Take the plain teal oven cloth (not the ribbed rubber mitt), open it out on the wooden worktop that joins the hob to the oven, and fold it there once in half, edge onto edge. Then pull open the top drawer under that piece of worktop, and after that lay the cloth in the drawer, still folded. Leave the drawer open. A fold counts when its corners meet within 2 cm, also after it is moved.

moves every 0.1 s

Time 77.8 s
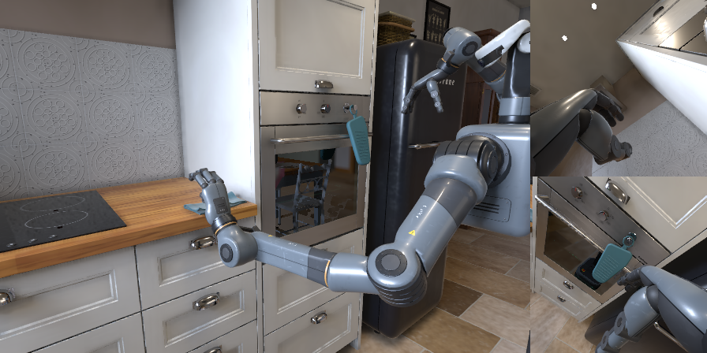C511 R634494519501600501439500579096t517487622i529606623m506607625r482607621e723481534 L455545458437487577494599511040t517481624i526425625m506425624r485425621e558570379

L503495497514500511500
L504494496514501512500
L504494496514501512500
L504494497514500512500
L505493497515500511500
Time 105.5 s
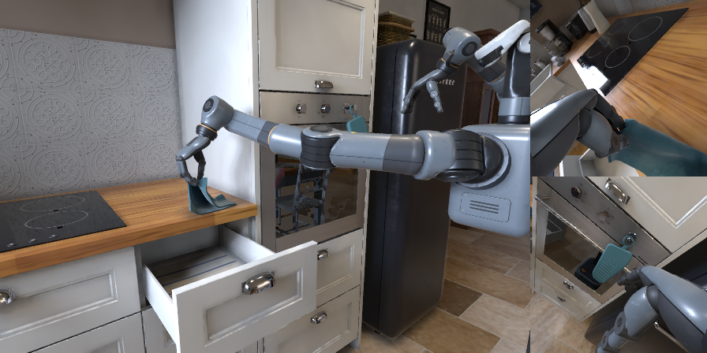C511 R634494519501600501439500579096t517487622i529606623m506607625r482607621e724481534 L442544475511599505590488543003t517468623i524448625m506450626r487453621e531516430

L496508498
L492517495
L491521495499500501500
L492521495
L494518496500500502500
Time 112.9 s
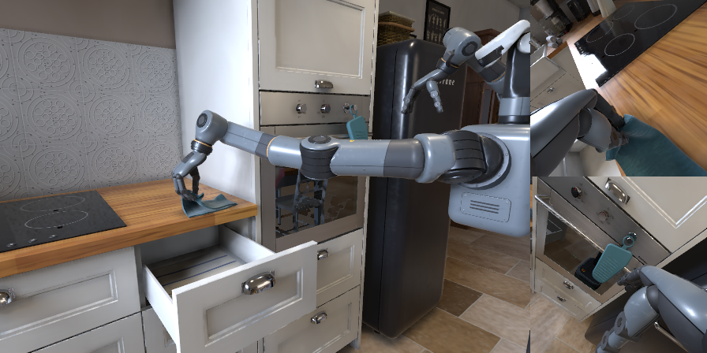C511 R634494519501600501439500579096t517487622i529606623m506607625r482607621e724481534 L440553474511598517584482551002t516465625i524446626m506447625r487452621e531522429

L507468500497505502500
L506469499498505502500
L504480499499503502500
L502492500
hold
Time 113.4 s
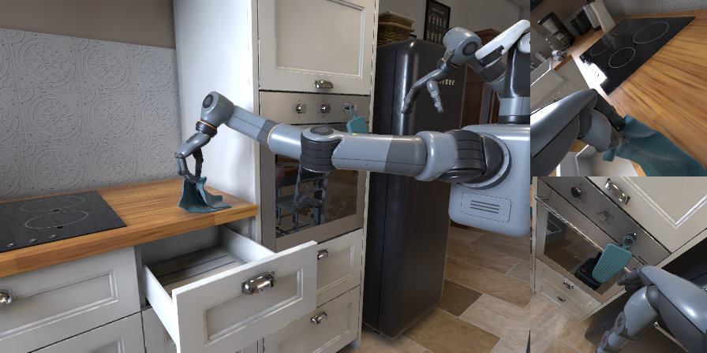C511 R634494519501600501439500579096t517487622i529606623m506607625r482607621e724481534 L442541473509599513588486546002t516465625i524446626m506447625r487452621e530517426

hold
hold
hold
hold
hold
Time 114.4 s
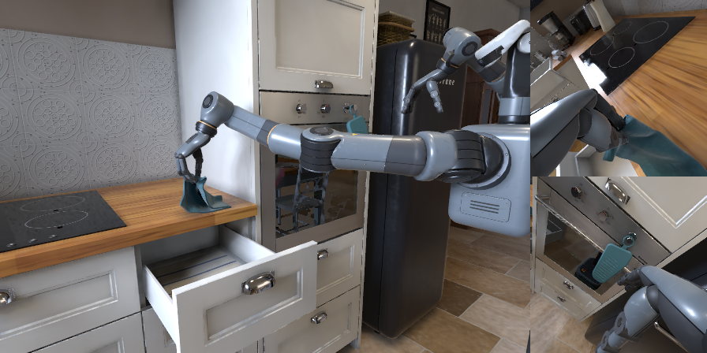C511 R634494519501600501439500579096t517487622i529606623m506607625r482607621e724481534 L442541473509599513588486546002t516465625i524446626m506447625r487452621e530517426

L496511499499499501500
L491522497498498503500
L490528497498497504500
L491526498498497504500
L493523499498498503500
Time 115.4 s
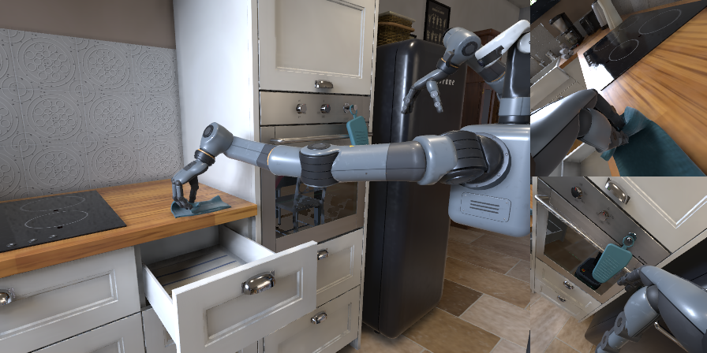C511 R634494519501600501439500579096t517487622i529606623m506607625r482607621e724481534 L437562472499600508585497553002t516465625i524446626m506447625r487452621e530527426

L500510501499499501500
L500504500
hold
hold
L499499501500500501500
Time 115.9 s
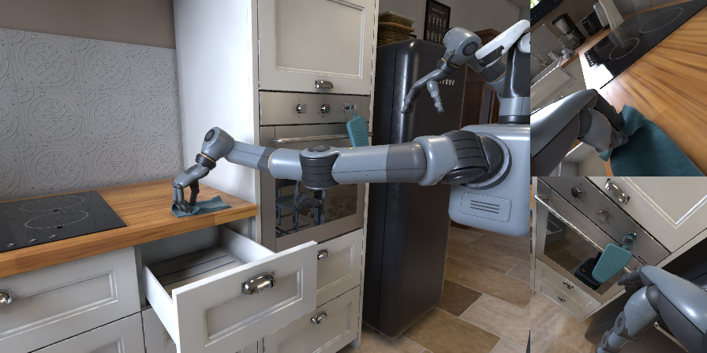C511 R634494519500600501439500579096t517487622i529606623m506607625r482607621e724481534 L437564473498600507584498553002t516464625i524446626m506447625r487452621e531528427

L499495502500500502500
L498497504500500502500
L497500504500500502500
L498504503500500502500
L500506501500500502500
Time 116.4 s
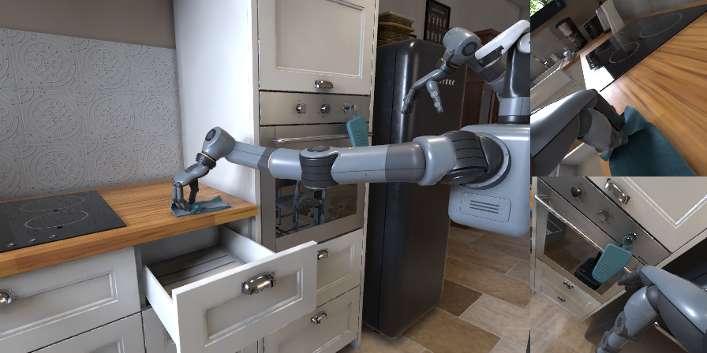C511 R634494519501600501439500579096t517487622i529606623m506607625r482607621e724481534 L435563474494600507584501554002t516464625i524446626m506447625r487452621e531528427

L500505500
hold
hold
hold
L498503499t502484495i499508497m500502498r500498500
L497503498499499501500t501499499i501495500m500491500r499488501
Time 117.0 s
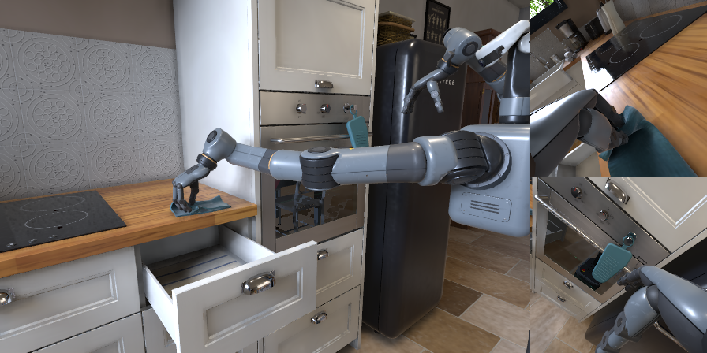C511 R634494519500600501439500579096t517487622i529606623m506607625r482607621e724481534 L435564474493600507585502553002t516464625i524446626m506446625r487452621e531528427

L496503498t501516499i502480500m500482500r498473501
L495503498t501523499i502478500m500479500r497468501
L495503498t501524498i502482498m500485499r498479499
L497502498t500521498i501489498m500489499
L498501498t500515498i501495499m500493499
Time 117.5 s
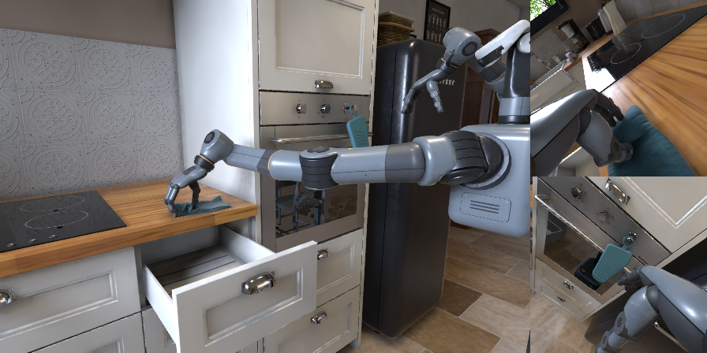C511 R634494519501600501439500579096t517487622i529606623m506607625r482607621e724481534 L433564473492600506584503554045t518485623i526423624m506424624r485420621e531528428

L497501498t499511499m500495500
L497501499501501500500t500506500i500501500m500501500r500501500
L497501499t500494502i500504500m500504500r501507500
L497501498502500499500t500486502i499507500m500505500
L497501498503500498500t500496501i500498500m500498500r500498500
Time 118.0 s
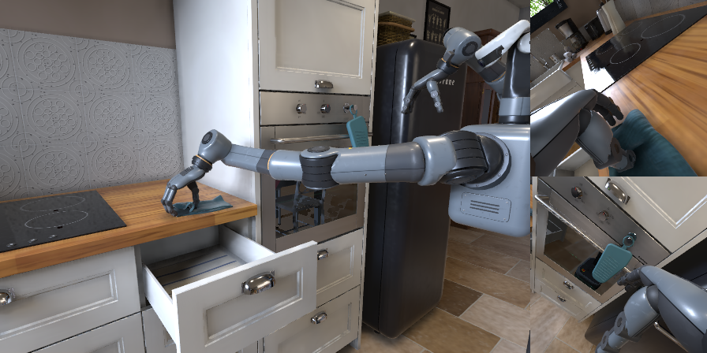C511 R634494519500600501439500579096t517487622i529606623m506607625r482607621e724481534 L432565472493599508584502554051t517491623i526424624m506423624r485425621e531528429

L496502498504500496500t500496500
L496503498504501495500t500499500i500502500m500502500r500499500
L497504499504501495500t500493500i499508500m500506500r501508500
R500500500 L498504499504501495500t500494500i499508500r501510500
Lt500496500r501508500
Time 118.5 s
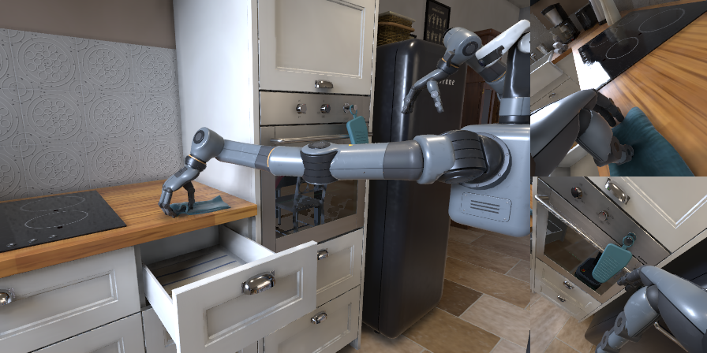C511 R634494519500600501439500579096t517487622i529606623m506607625r482607621e724481534 L431565471501599515585491552041t517484623i526428624m506426624r485428621e532526434

L500505501i500502500m500503501r501506500
Lm500503501
Lr500503500
Li500501500m500502501r500502500
Li500501500m500502501r500502500
Lt500498500i500502500
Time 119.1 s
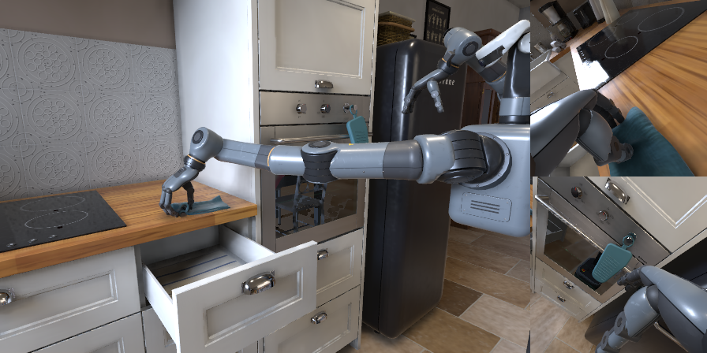C511 R634494519500600501439500579096t517487622i529606623m506607625r482607621e724481534 L431565471502599516585490552037t517483624i526431624m506430624r486435621e532526434

L502504502501500498500t500493499i500504499m500503500
L504504503t500488499i499507499m500504500r500501500
L504504503501500498500t501487498i499508499m500505500r500502500
L503503502501500497500t501489498m500504500r500503500
L503503503501500497500t501491498i500506499m500505500r500504500
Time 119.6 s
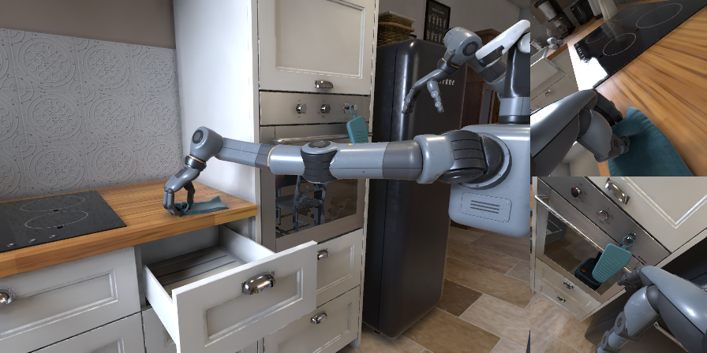C511 R634494519500600501439500579096t517487622i529606623m506607625r482607621e724481534 L432565472505598517585486552017t518471622i525439623m506436623r486438621e532526434

L503502503501500498500i500505499m500504500r500504500
L503502503501500498500t500495499m500504500r500504500
L503502502501500497500t500495500i500504500m500503500r500503500
L503501502i500504500m500503500r500503500
L503501502t500495499i500505499m500503500r500503500
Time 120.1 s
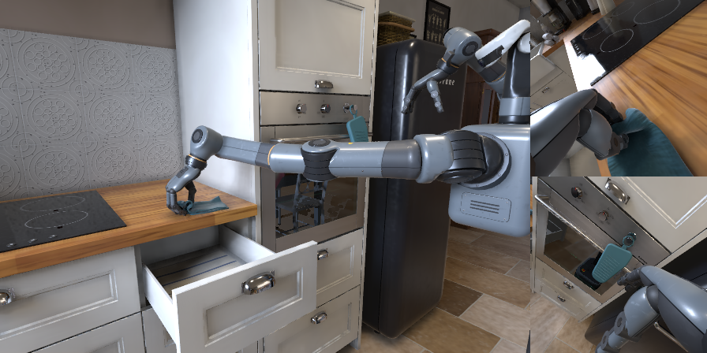C511 R634494519500600501439500579096t517487622i529606623m506607625r482607621e724481534 L434565473509598518584483551010t518467622i524442624m506440624r487443621e532525436

L502501502500500499500t500493498i500506498m500505499r500504500
Li499506498
L500501501
Lm500504499
Lr500501500
L500500500t500492498i499506498
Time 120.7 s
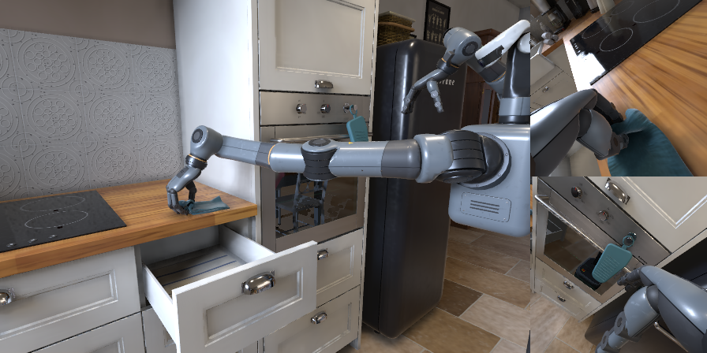C511 R634494519501600501439500579096t517487622i529606623m506607625r482607621e724481534 L434565474510598518584482551008t518467622i524443624m506442624r487446621e533525437

L502492500499501501500m500504499r500502500
L504484501498502501500e497495488
L507477501498502501500t500494499i500506499e496492486
L509472501498502501500t500497500i500504500m500502500
L510470501498503501500t500498500i500503500r500501500
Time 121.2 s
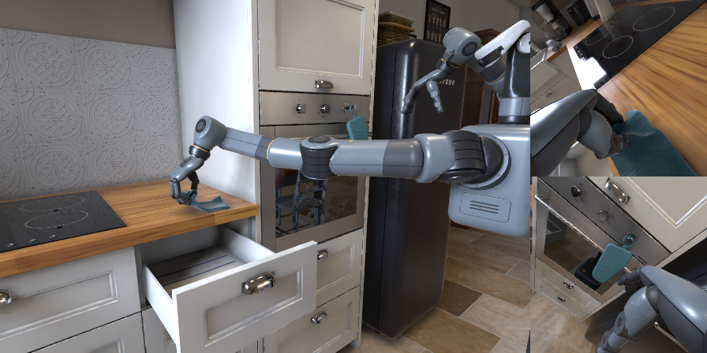C511 R634494519501600501439500579096t517487622i529606623m506607625r482607621e724481534 L437557474508598515586485550008t517468623i524444624m506443624r487448621e531522431

L509472501498503500500i500504499m500503499r500502500
L506483501t500495499
L502494500m500503499
hold
Lr500501499
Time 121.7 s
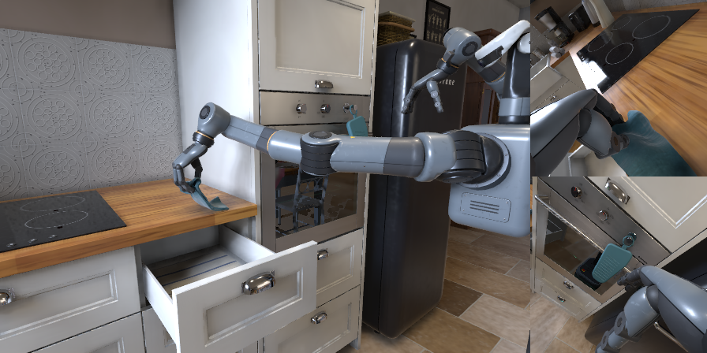C511 R634494519501600501439500579096t517487622i529606623m506607625r482607621e724481534 L439549474509599513587486548008t518468623i524444625m506444625r487450621e531520429

Li500504499m500503499
hold
L501498500r500501500
L504487499499501501500i500504499
L508475498498502502500
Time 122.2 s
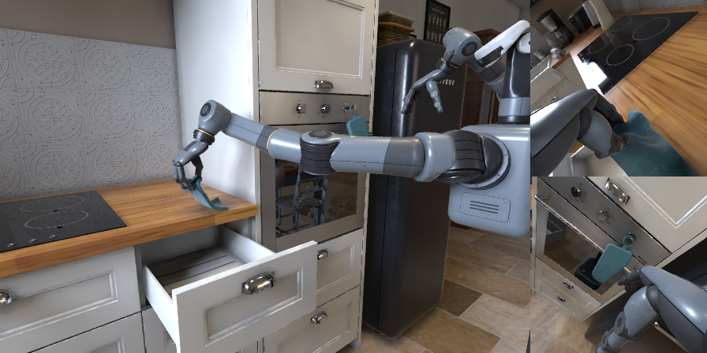C511 R634494519501600501439500579096t517487622i529606623m506607625r482607621e724481534 L440546474508599512587487547008t518469623i524445625m506444625r487451621e531519429

L511469495498503502500t500494499
L512467493498503502500i500505499m500503499
L512467491498502502500r500501500
L512470490498502501500
L508481493t500493498m500504499r500502500e500492491
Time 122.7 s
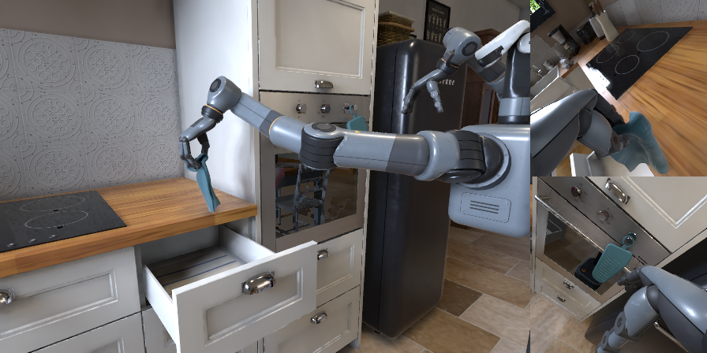C511 R634494519501600501439500579096t517487622i529606623m506607625r482607621e724481534 L447529470505599509590491544008t518469624i524445625m506445625r487451621e530515421

Li500505498e500494497
L500500500
hold
hold
hold
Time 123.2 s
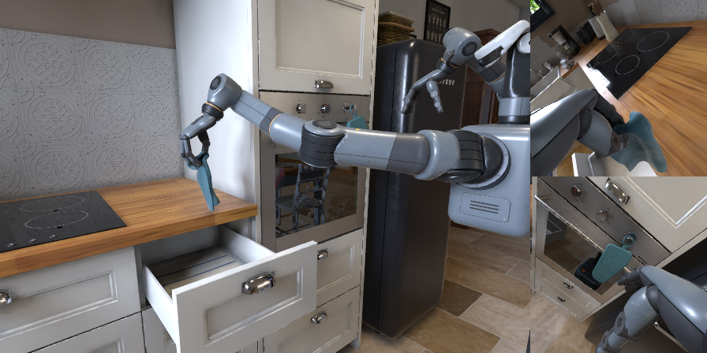C511 R634494519501600501439500579096t517487622i529606623m506607625r482607621e724481534 L447529470506599509590491544007t518469623i524446625m506446625r487452621e530513420

hold
hold
hold
hold
hold
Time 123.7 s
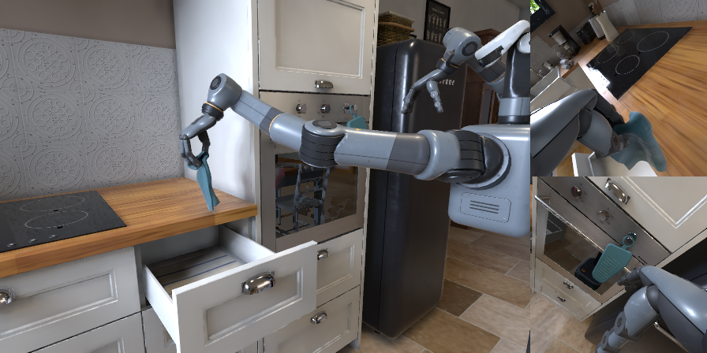C511 R634494519501600501439500579096t517487622i529606623m506607625r482607621e724481534 L447529470506599509590491544007t518469623i524446625m506446625r487452621e530513420

hold
hold
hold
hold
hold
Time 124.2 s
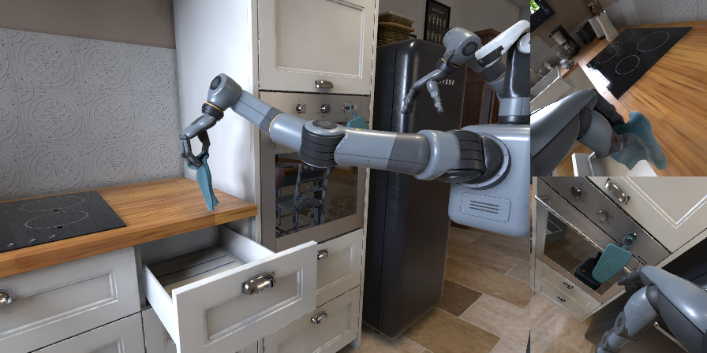C511 R634494519501600501439500579096t517487622i529606623m506607625r482607621e724481534 L447529470506599509590491544007t518469623i524446625m506446625r487452621e530513420

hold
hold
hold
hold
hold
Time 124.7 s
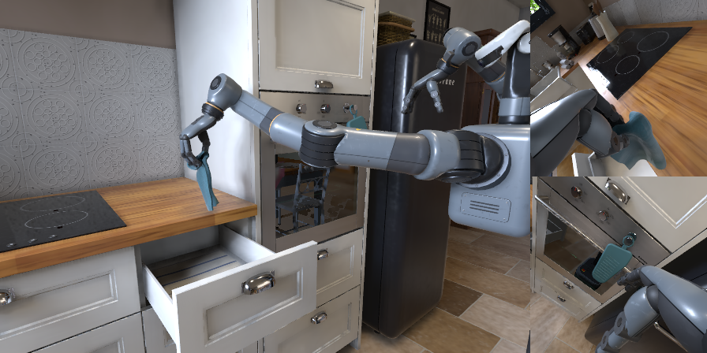C511 R634494519501600501439500579096t517487622i529606623m506607625r482607621e724481534 L447529470506599509590491544007t518469623i524446625m506446625r487452621e530513420

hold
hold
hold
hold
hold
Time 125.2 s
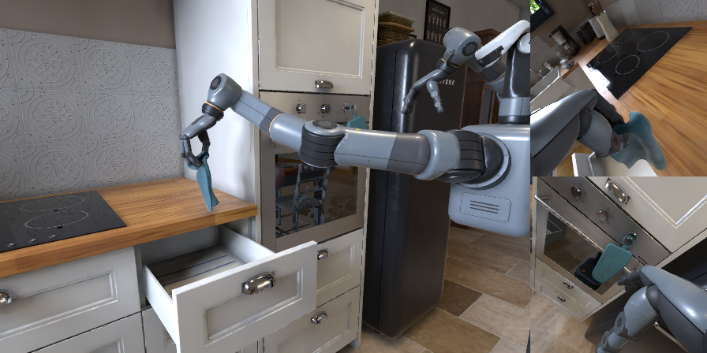C511 R634494519501600501439500579096t517487622i529606623m506607625r482607621e724481534 L447529470506599509590491544007t518469623i524446625m506446625r487452621e530513420

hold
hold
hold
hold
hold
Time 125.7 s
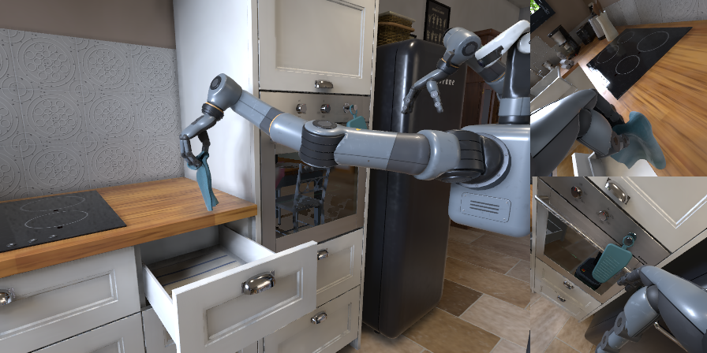C511 R634494519501600501439500579096t517487622i529606623m506607625r482607621e724481534 L447529470506599509590491544007t518469623i524446625m506446625r487452621e530513420

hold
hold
L517502487
L535504474
L544507468t500492498i500506498
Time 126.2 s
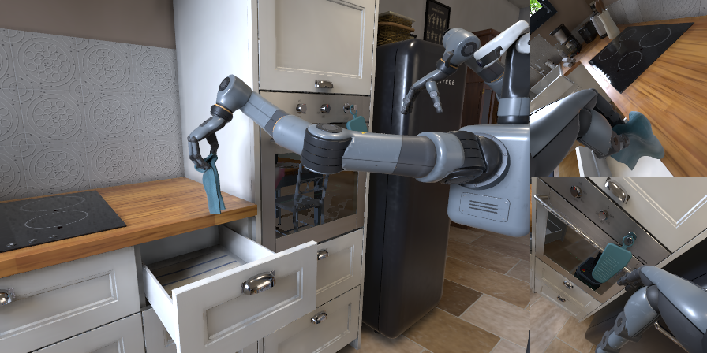C511 R634494519501600500439500579096t517487622i529606623m506607625r482607621e724481534 L456530464505599509590492544007t518469623i524446625m506446625r487452621e530515409

L545510471t500490498e512491442
L544517478500499499500t500489497i499507497m500504498e517484448
L544523484500499498500t500488497i499508497e520477456
L543527487t501487496i499509497m500505498
L543529487500499498500t501485496
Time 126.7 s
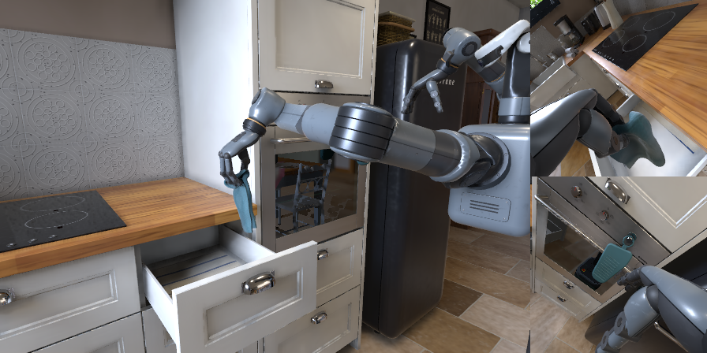C511 R634494519501600500439500579096t517487622i529606623m506607625r482607621e724481534 L479541454505599509589491544006t517468624i524446625m506446625r487452621e540505382

L540533489
L536536493500499498500i499509497m500505498
L529542497m500506498
L523545500t501487496
L518548501t501487497i499508497m500505498
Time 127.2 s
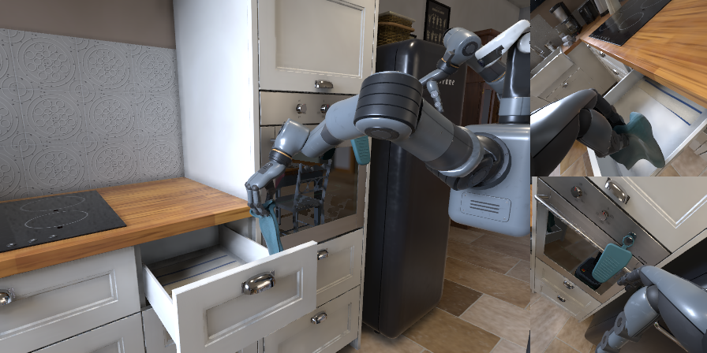C511 R634494519501600501439500579096t517487622i529606623m506607625r482607621e724481534 L495563453507599509589490545006t517469624i524447625m506446626r487452621e548495376

L514547502t500491498i500506498m500504498
L507546501
L499542498
L489535494
L481528491
